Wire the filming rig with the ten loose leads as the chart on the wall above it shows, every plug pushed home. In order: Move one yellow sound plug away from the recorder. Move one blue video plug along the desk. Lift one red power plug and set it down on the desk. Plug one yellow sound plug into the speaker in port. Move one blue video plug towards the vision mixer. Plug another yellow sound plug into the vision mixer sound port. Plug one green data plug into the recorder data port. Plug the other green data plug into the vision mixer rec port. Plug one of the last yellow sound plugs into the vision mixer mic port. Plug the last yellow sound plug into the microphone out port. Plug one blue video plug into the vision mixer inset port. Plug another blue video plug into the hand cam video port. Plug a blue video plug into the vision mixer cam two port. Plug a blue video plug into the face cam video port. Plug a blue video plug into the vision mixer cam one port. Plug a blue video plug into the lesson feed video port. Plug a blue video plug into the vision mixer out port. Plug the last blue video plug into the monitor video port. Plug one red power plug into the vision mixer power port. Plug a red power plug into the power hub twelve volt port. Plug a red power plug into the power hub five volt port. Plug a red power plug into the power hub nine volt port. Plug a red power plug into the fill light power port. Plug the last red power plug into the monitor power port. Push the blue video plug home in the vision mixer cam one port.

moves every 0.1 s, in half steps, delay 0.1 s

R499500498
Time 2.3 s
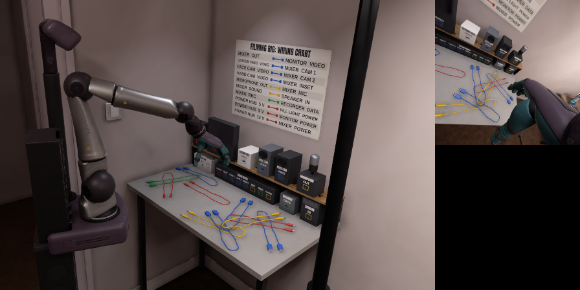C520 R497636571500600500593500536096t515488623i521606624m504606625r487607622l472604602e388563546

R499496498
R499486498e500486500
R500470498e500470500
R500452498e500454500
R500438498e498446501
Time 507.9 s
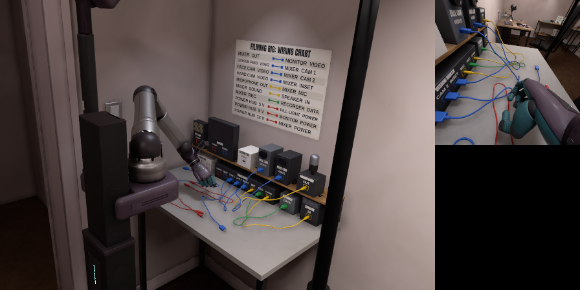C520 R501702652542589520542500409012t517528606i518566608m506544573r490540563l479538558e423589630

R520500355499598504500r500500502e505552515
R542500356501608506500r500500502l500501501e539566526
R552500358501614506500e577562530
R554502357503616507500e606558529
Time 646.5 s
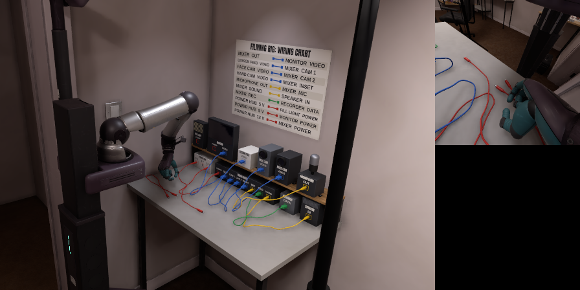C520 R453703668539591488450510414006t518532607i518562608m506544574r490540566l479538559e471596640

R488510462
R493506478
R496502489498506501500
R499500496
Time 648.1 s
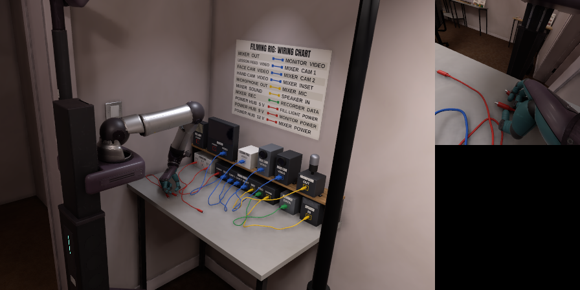C520 R454715653530591473433500426011t518529607i517566608m506544574r490540566l479538559e477605634

hold
hold
Ri499501502
hold
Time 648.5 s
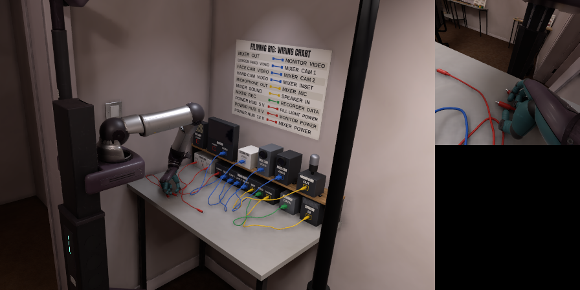C520 R454716653529591472433499426011t518529607i518564606m506544574r490540566l479538559e477606635

Ri499502503
hold
Rt500505500i500497502
R501508496i500496501
R501504496
R500502498t500503500i500496501
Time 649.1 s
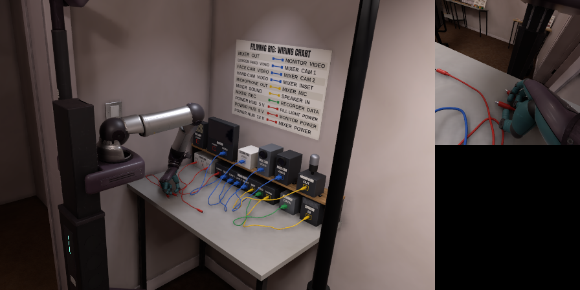C520 R454716653529591471433498426006t518532607i519562607m506544574r490540566l479538559e477607635

Ri500497501
Ri500496501
R499500498t500502500i500496501
Rt500503497i500496498l500501500
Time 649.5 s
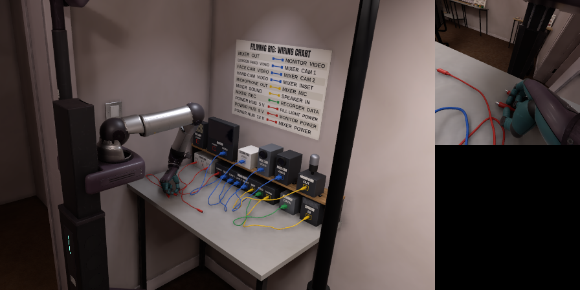C520 R455716653530591472433499426001t518534607i519556608m506544574r490540566l479538559e477606634

Rt502515490i503487490m500500498r500501498l500501498
Rt503525482i505479482m500500497r500500497
R499500498t503523485i505481485m500500497l501500497
Rt503521487i504483489m500500497r500500497l501501497
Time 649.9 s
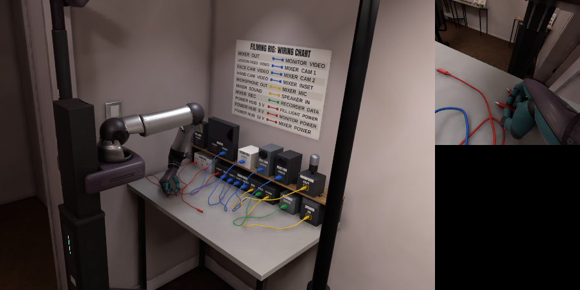C520 R455716653530591473433500426001t518534607i519555607m506544572r490540564l479539558e477606634

R499502498t502518489i502488494m500500497r500500497
Rt501513493i501493499m500500497r500500497l500500498
Rt501515490i502490496m500500497r500500497l500500498
Rt499502499i499503503m500500505r500500505l500499505
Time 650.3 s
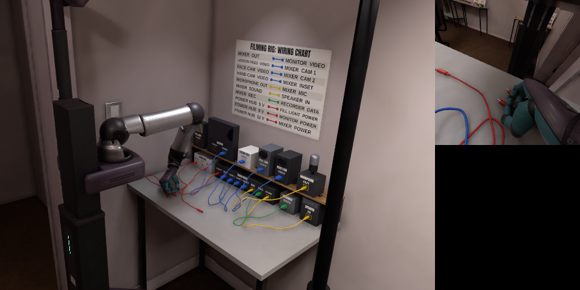C520 R454716653530591473433500426000t519538606i520549603m506544569r490540561l479540555e477606634

Rt501510494i501496499m500500504r500501504l500500503
R500502500t502519488i502489494m500500501r500501501l500500501
Rt504527479i503481487m500500497r500500497
Rt504527478r500500497l501500498
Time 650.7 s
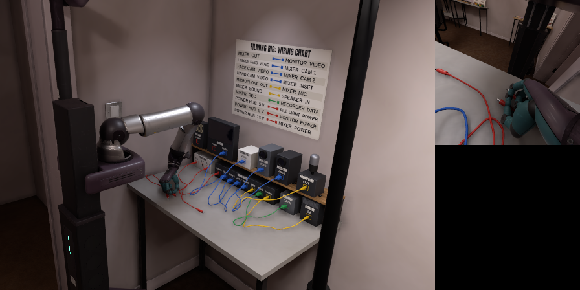C520 R454716653530591473433500426000t518538606i522549603m506544571r490541563l479540557e477606634

R499504498t505527478i504480484m500500497r500500497l501501498
Rt505525481i505479483m500500497l501501498
Rm500500497r499500497l500500498
Rm500500497r499501497l500500498
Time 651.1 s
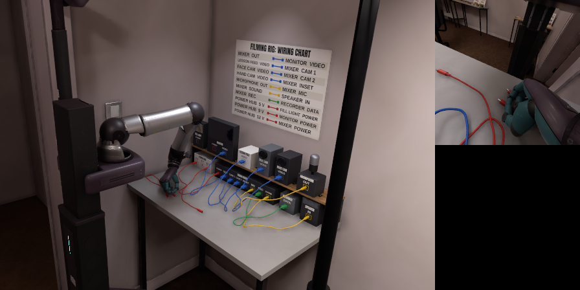C520 R455715653530591473433500426000t518542604i520550605m506544567r491541560l479540554e477606634

Ri505478482m500500497l500500498
Rm500501498l500501498
Rr500501499
R500500498m500501499l500501499
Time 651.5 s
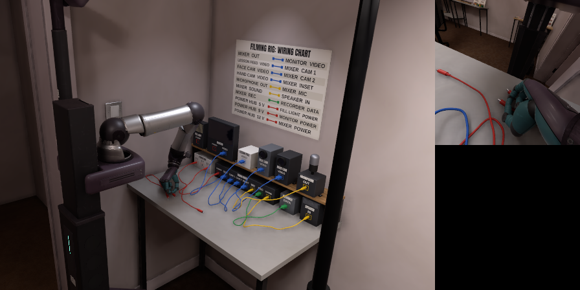C520 R455715653530591473433500426000t518542604i520550605m506544564r490541557l479541552e477605634

Rr500502499
hold
R499500498t505526479i505478481
hold
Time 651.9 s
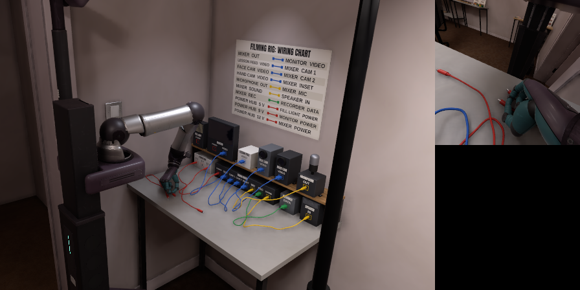C520 R455715653530591473433500426000t518542605i520549606m506545563r490543556l478542551e477605634

hold
R500500498
Rt505525479i506479481
R500498498t505524479
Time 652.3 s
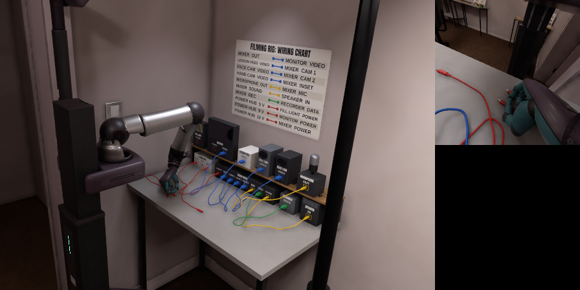C520 R454715653530591473433500426000t518542605i520550606m506545563r490543556l478542551e477605634

Ri506480481
Rt505523479i506481481
R499500498t505522479
Ri506482482
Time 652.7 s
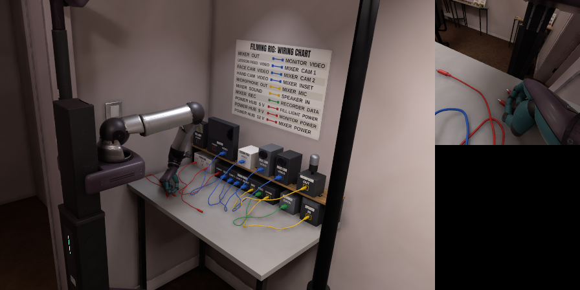C520 R455715653530591473433500426000t518542605i520550606m506545563r490543556l478542551e477605634

Rt504519481i506485484m500500501r500500501
Rt502507492i502497493m500499504r500498504l500500502
Rt500490500i500514502m500498509r500496505l501498506
Rt499481503i499521505m500499506r500498508l501498505
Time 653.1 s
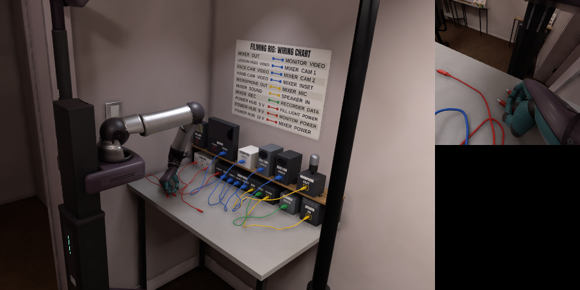C520 R454715653530591473433500426000t518542603i520551604m507545564r490543557l478542551e477605634

Rt499481504r500499506l500499503
Rt499490503i499509503m500500504l500500502
Rt500499501i499500501r500500502
Rt500502500i499497500l500500502
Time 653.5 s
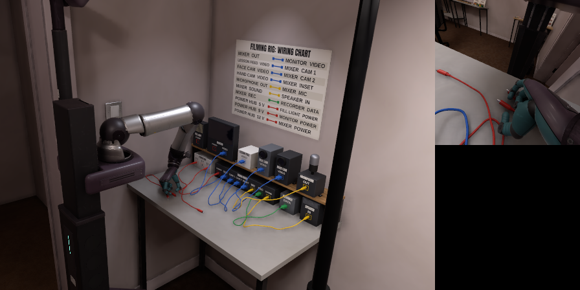C520 R454715653530591473433500426018t517524606i519571608m507543571r490540565l478540557e477605634

Rt500503500
Ri500498499
Rt500502500i500498499l501500501
Rt500502500
Ri500498500l501499501
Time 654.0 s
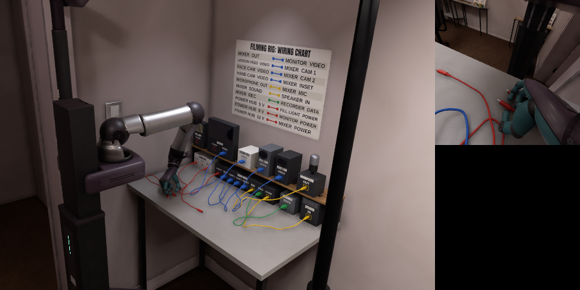C520 R454715653530591473433500426013t517527606i518567608m507543574r490540566l479540559e477605634

hold
Rt500498500i499500500
Rt500499500
R500498500i500501500
R497486503t500501500
R494474509
R487460520i500499500
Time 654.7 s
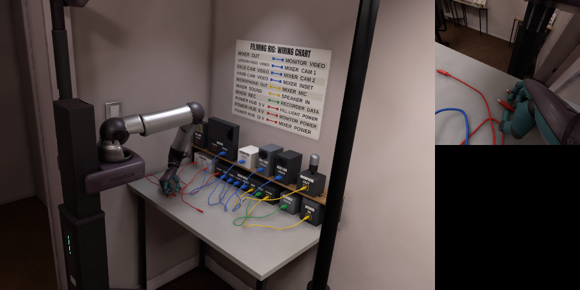C520 R454715653530591473433500426012t517528606i518566608m507543574r490540566l479539560e477605634

R481456528
R478458534502498500500
R480466534
R486478523
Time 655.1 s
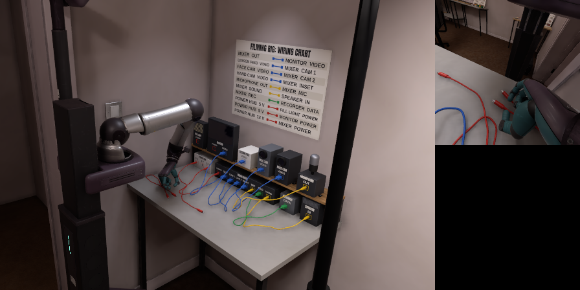C520 R452709657530591473433500425011t517528606i518565608m507543574r490540566l479539560e476601636

R491488512500500500500
hold
hold
hold
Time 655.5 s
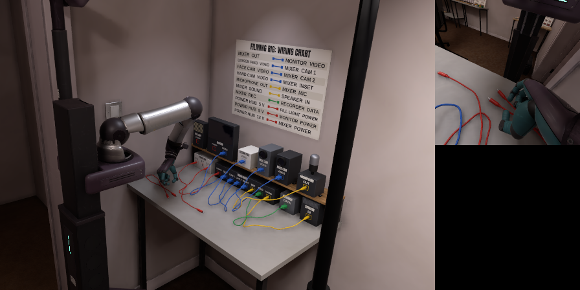C520 R450706660530592474434500425011t517528606i518565608m507543574r490540566l479539560e474600637

R502500500497500505500
R506500501493500511500
R509502504487502522500
R513504507479502530500
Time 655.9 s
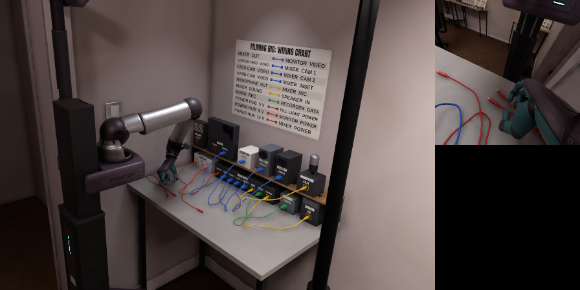C520 R451706660528592472434497425011t517528606i518565608m507543574r490540566l479539560e474601637

R516506510473500537500
R516506510470498538500
R513506507474498533500
R509504504480500524500
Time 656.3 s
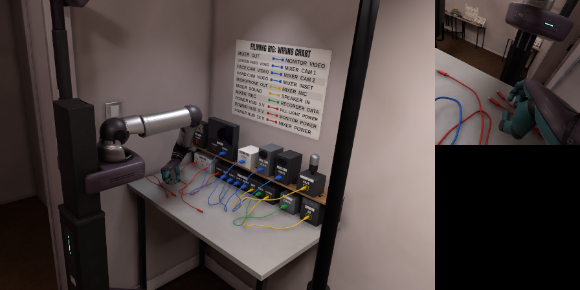C520 R452707662510591459436474427011t517528606i518565608m507543574r490540566l479539560e474610639

R506502501488500516500
hold
hold
hold
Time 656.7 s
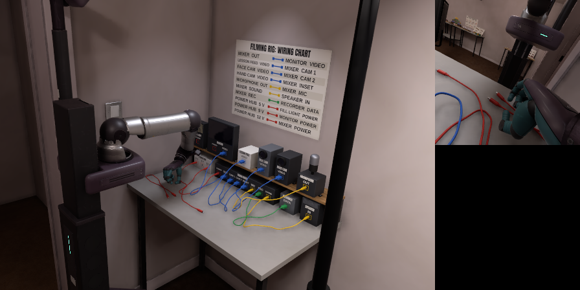C520 R453707662502588453439464429011t517528606i518565608m507543574r490540566l479539560e473616641

hold
R500502492504504493500
R500506482509510486500
R500512465519518472500
R501518453526524461500
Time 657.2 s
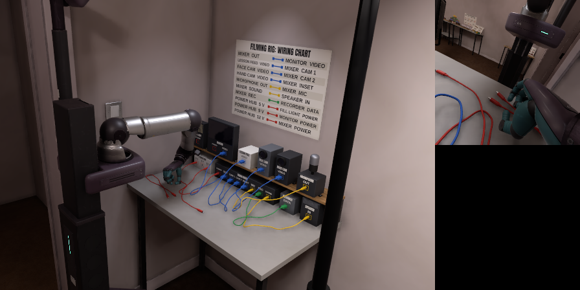C520 R453708661505589455436468430011t517528606i518565608m507543574r490540566l479539560e474615641

R500524449527526455500
R499530451523526456500
R498532463516520467500
R499534477511512480500
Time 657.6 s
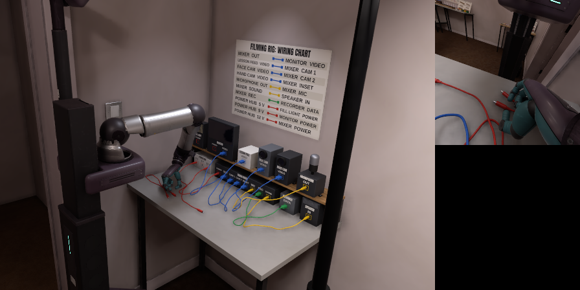C520 R454712654521591465423493437011t517528606i518565608m507543574r490540566l479539560e478607633

R499528487
R499522496503502497500
R499514498
Ri499501501
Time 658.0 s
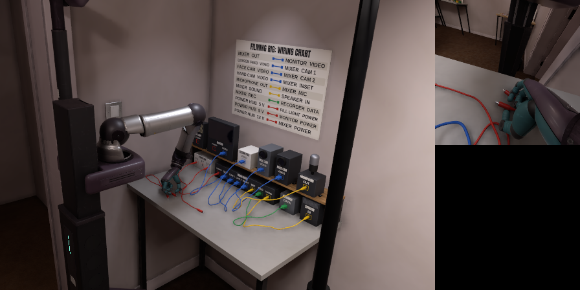C520 R454716652525591467420499440011t517528606i518564607m507543574r490540566l479539560e479606632

hold
Ri499502502
hold
hold
R500508498t501505500i500497501
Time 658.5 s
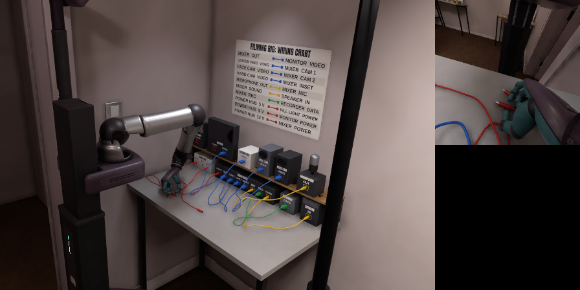C520 R454716652524591466420498440010t517528606i518564607m507543574r490540566l479539560e479607632

R500506498
R500504498
R500502498t500502500i499497501
Ri500497501
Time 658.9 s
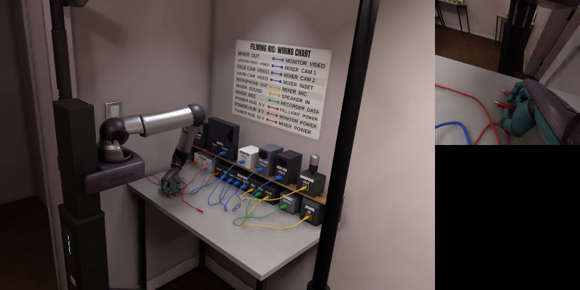C520 R454716652524591466420499440005t518533606i519562607m507543574r490540566l479539560e479607632

R500502498t500498500i500496501
Rt500496500i500496501
R500502498i500496501
Ri500496501
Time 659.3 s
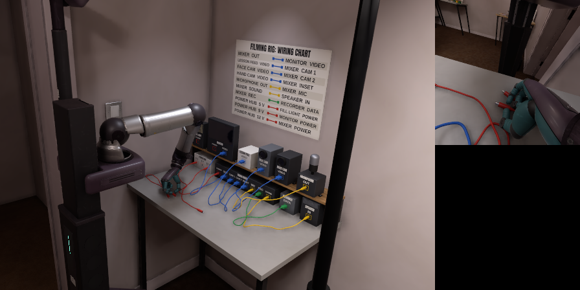C520 R454715652524591467420499440004t518531606i519557607m507543574r490540566l479539560e479606632

R500500500i500496500
Ri500496500
Rt501508498i501495497m500500499r500500499l500500499
Rt502518492i503487491m500500497r500500497l500500498
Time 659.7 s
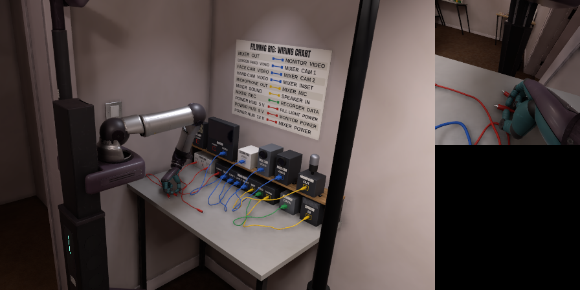C520 R454715652525591467420500440002t518530606i519552607m507543574r490540566l479539560e479606631

Rt503527485i505480483l500500497
R499502498t503524485i504482486m500500497r500500497
Rt503523485i505481485m500500497r500500497l501501497
R500502498t503521486i505481485m500500497r500500497
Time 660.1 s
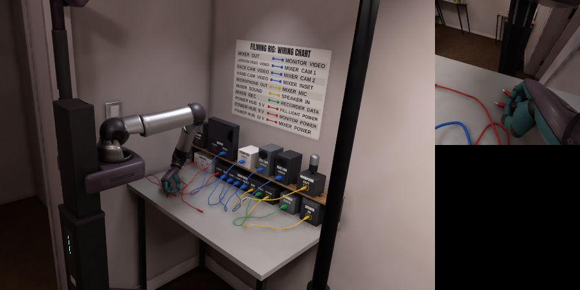C520 R454715652525591467420500440000t518539604i520549605m507543570r490540563l479539557e479606632

Rt502520488i504482487m500500497r500500497l501501498
Rt502518490i504484489m500500497r500501498l500500498
Rt501515491i503486490m500501498l500501498
Rt501513493i502488492r500502499l500501499
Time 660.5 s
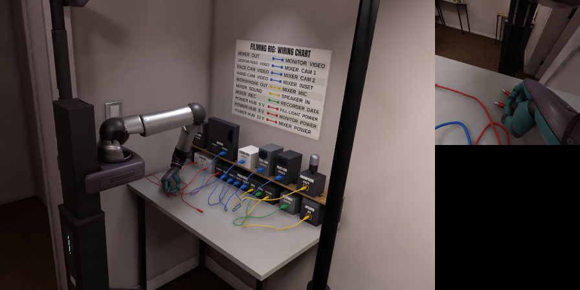C520 R454715652525591467420500440000t518539605i520548606m507543566r490540559l479540554e479605631

Rt501510495i502491494m500500501r499501500l500500501
Rt500507497i501493496m500500502r500500501
Rt500504499i501496498m500500503r500500502l500499502
Rr500500503l500499502
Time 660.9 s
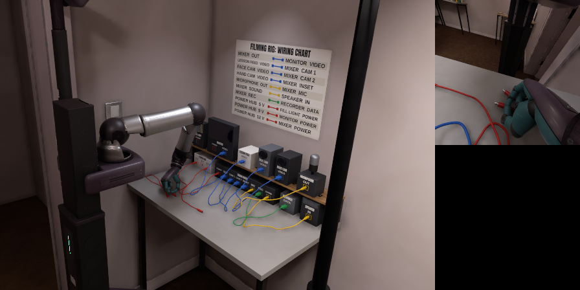C520 R454715652525591467420500440000t518538605i520548606m507544567r490541560l479540554e479606632

R500498498t500504499m500500502
Ri498497499m500500502l500500502
hold
Rt501505498i498499499
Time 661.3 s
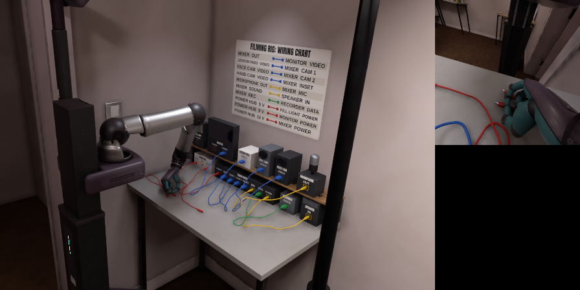C520 R454715652525591467420500440000t517538606i521548607m507544570r490541562l478540556e479606632

Ri500498498
Rt501506497i501497497l501500500
Rt501506497
Rt500503498i500500499r500499501
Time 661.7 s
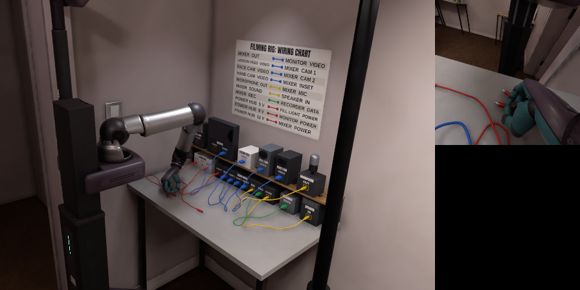C520 R454715652525591467420500440000t517539606i520549607m507544571r490541562l479540557e479605631

Rt500496500i499508501m499500502r500500502l500500501
R499500498t500491501i498514502m499500504r500499503l500499502
Rt500490501i498513501r500500502l500499502
Ri498511501r500500502
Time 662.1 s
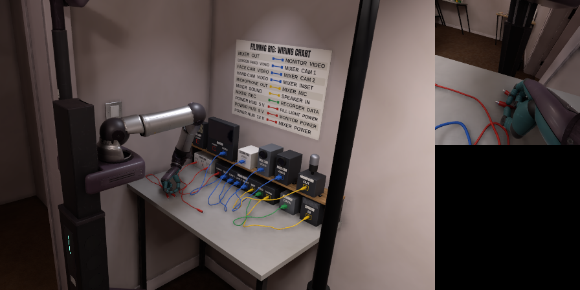C520 R454715652525591467420500440002t517534606i519558607m506544573r490540565l479539558e479605631

Rt500498500i498507501r500500501l500500501
Ri499502500
Ri500499500
hold
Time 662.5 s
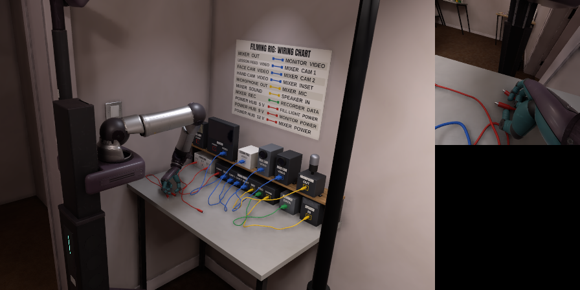C520 R454715652525591467420500440011t517530606i517567608m506544574r490540566l478539559e479605632

hold
R500496498t500498500i500501500
R500492498
R500482502
R496470509
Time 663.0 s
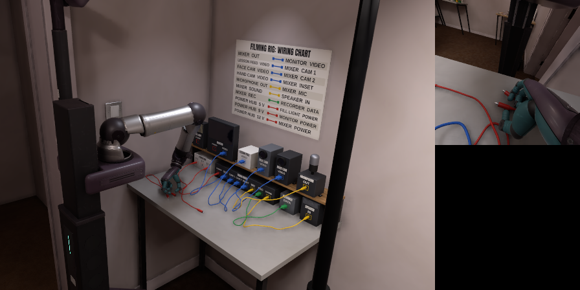C520 R454714652525591467420500440012t517528606i517567608m506544574r490540566l478539560e479605631

R493460523
R488456532
R487460538
R489468537502502500500
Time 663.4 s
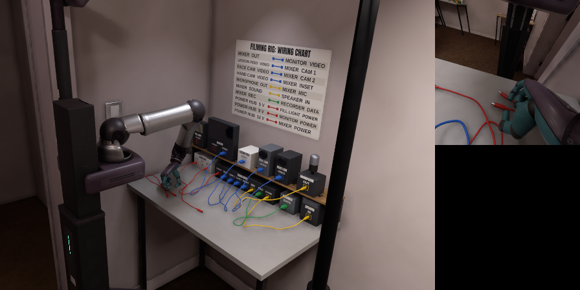C520 R453709656525591467420500440012t517528606i517567608m506544574r490540566l478539560e478602632

R492480525
hold
hold
hold
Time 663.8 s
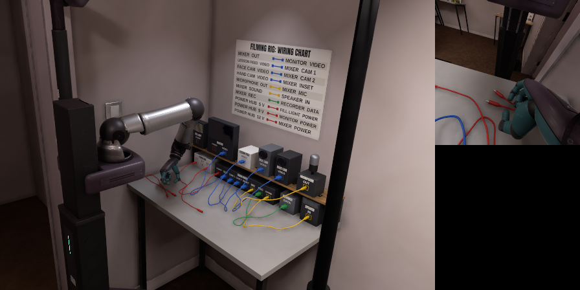C520 R452706660524591467420500441012t517528606i517567608m506544574r490540566l478539560e476601634

hold
R502500500497500505500
R504500501491500510500
R509504504485500521500
R513506507477500529500
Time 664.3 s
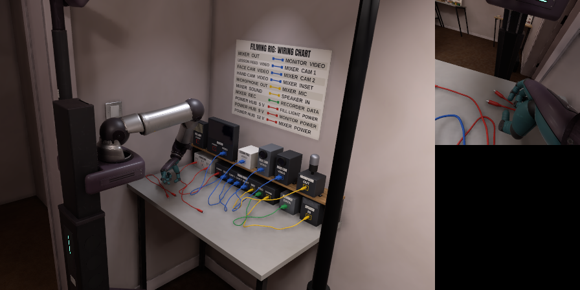C520 R452706660522591465420496441012t517528606i517567608m506544574r490540566l478539560e476602634

R514508511471500536500
R514510511469500538500
R512508509472498530500
R509506506478498522500
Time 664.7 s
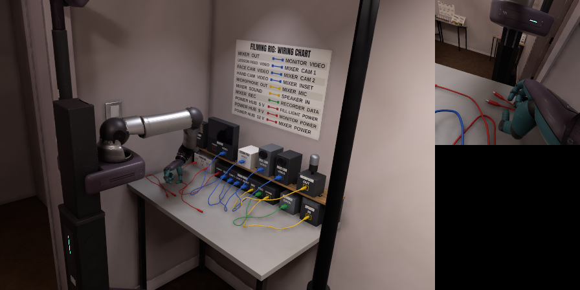C520 R453707662505588452423473443012t517528606i517567608m506544574r490540566l478539560e475612638

R506504501487500513500
R502502499
hold
hold
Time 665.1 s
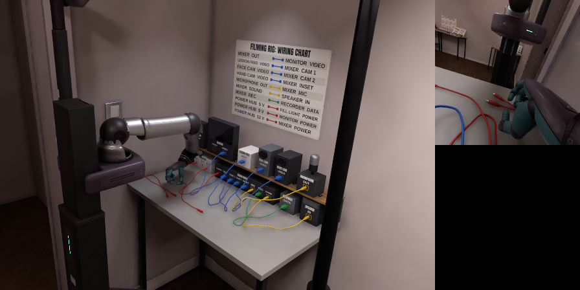C520 R454708662498584446425463445012t517528606i517567608m506544574r490540566l478539560e473619641

hold
R501502488506498493500
R504506474511496486500
R507514452522492474500
R510522432531490464500
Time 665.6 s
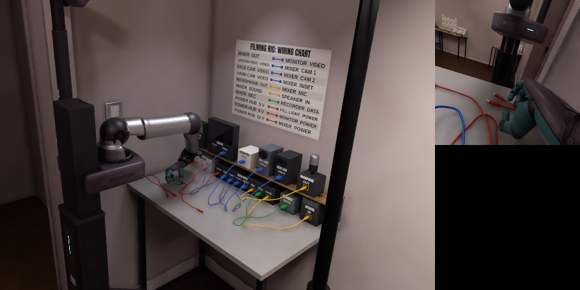C520 R454708661501585447425466444012t517528606i517567608m506544574r490540566l478539560e474618640

R509530426534490459500
R506532432533490463500
R500532455525494473500
R495528478516496485500
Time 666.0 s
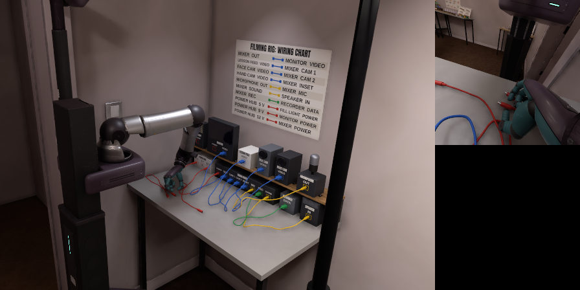C520 R457713652521590462423491436012t517528606i517567608m506544574r490540566l478539560e478607633

R488522499
R485514513
R482512514i499500500
R484510515
